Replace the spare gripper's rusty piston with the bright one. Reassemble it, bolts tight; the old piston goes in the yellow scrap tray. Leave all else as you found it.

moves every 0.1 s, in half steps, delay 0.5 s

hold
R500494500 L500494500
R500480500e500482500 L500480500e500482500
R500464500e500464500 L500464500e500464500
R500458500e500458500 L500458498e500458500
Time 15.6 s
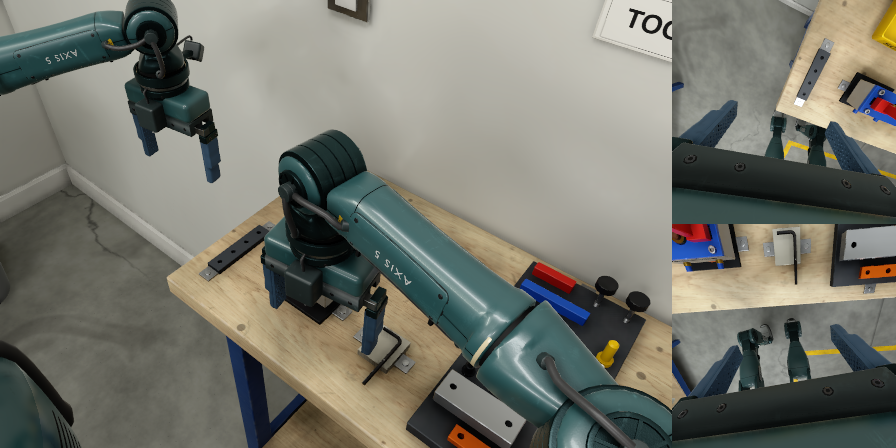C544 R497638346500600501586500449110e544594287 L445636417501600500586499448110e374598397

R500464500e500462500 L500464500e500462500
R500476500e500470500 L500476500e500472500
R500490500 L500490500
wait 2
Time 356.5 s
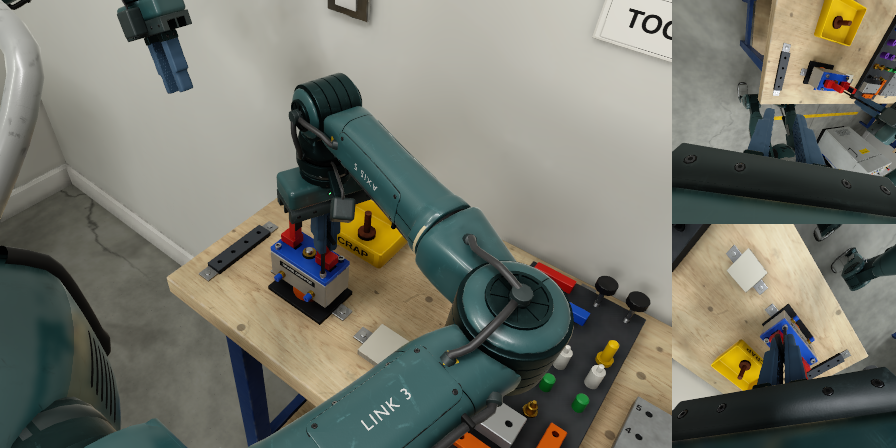C544 R497644382500600501406500466004e534597316 L444617437528590466569457442025e366585418

R500502508502616498500
R500502508500616498500
R502502508500616498500
R502502508500614498500
R504502506502616498500
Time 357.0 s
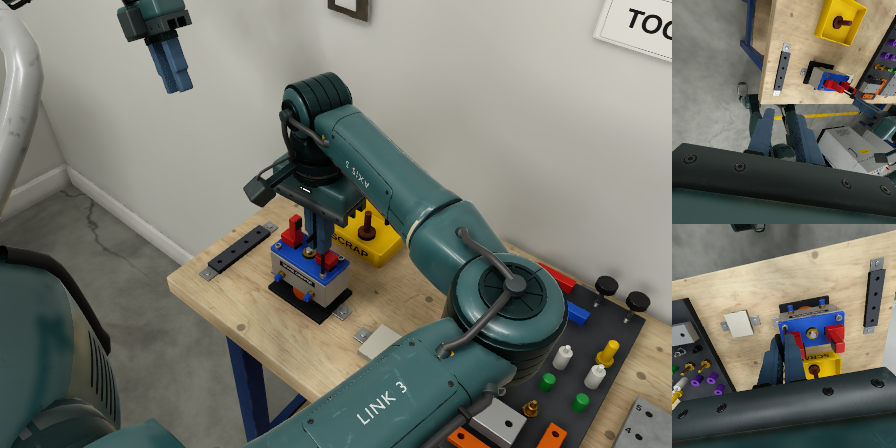C544 R495644382501600501428501569004e533596317 L444617437528590466569457442025e366585418

R504502506502606498500
R504494504500558500500
R502488500500502500500
R498488498500446500500
R496494496500406500500
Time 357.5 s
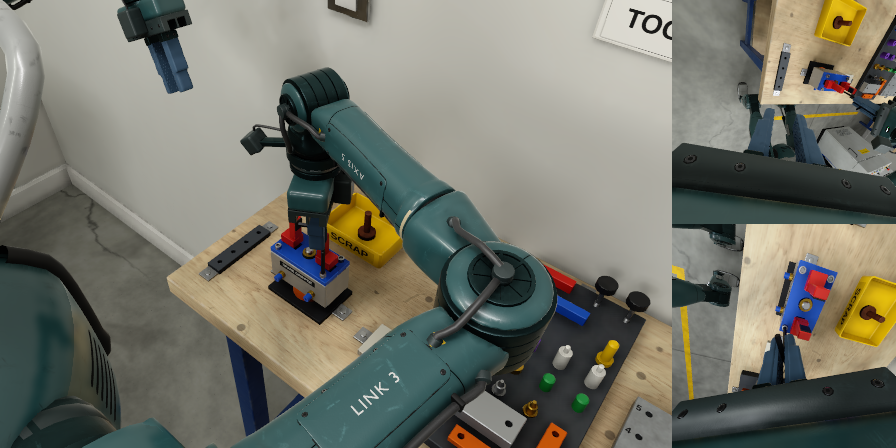C544 R494644384501600499529501596004e531595319 L444617437528590466569457442025e366585418

R498500494500390500500
R500502494500386500500
R500500494500386502500
R502500494500386502500
R504500494500386500500
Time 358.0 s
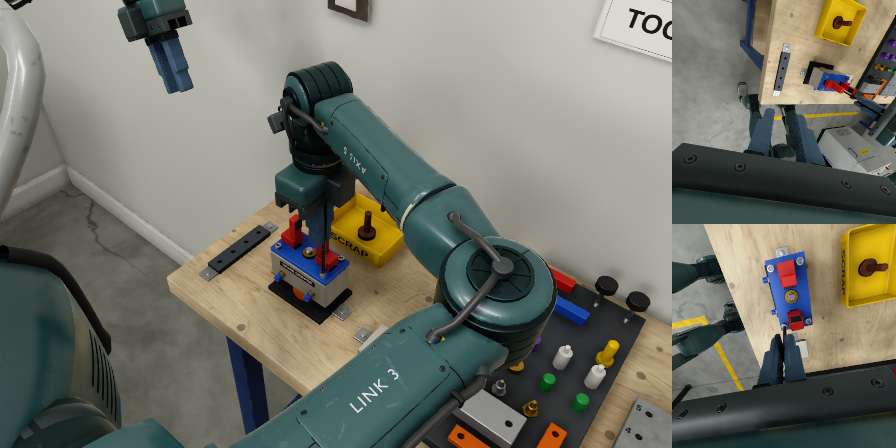C544 R495642385501600499556501583004e531593319 L444617437528590466569457442025e366585418

R504500496500386500500
R504500498500386502500
R504500498500386502500
R506500498500386502500
R506500500500386500500
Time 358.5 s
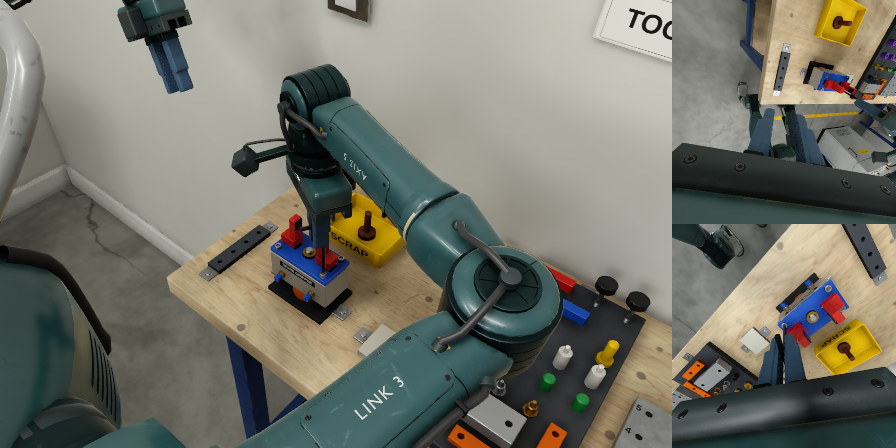C544 R495642383501600500464500593004e532595318 L444617437528590466569456442025e366585418

R506502502500386500500
R506502502500386500500
R504500504500386502500
R504498504500386502500
R502500506500386500500
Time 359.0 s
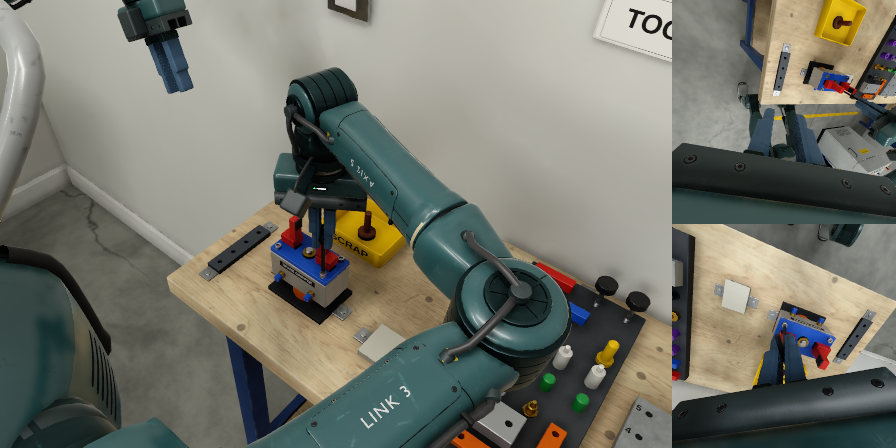C544 R496642382500600502400500500004e534597316 L444617437528590466569456442025e366585418

R500500506500386500500
R500500506500386502500e496494506
R500500506500386502500
R498500506500386500500
R496502504500386500500
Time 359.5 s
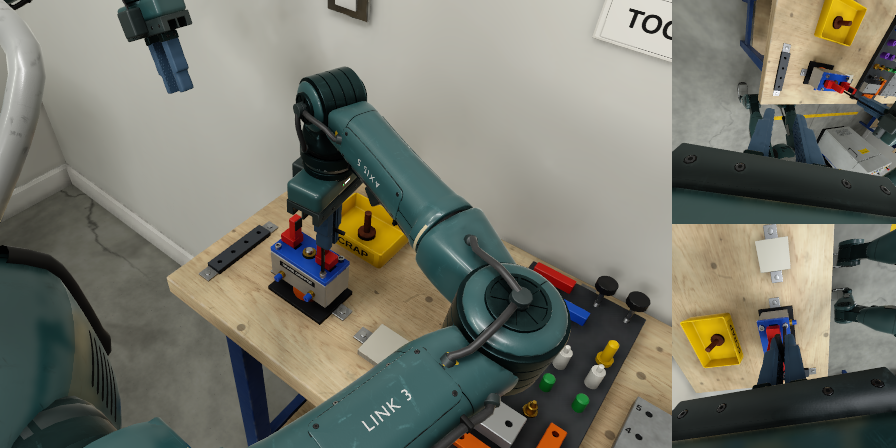C544 R498642383498600501454500411004e534598316 L444617437528590466569457442025e366585418

R496500504500384500500
R496502502500392502500
R496508502500434502500
R498512500500478500500
R500508500
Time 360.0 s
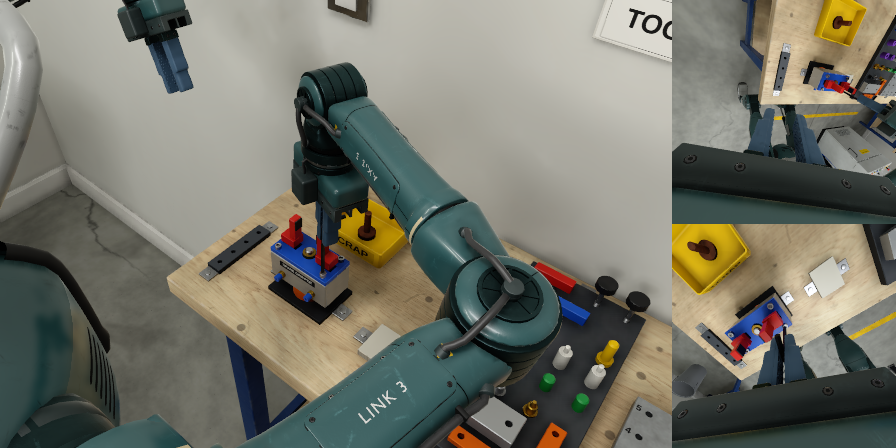C544 R497642385499600499557500418004e532598318 L444617437528590466569457442025e366585418

hold
hold
R502502498500550500500
R504502498500598498500
R504502496500614498500
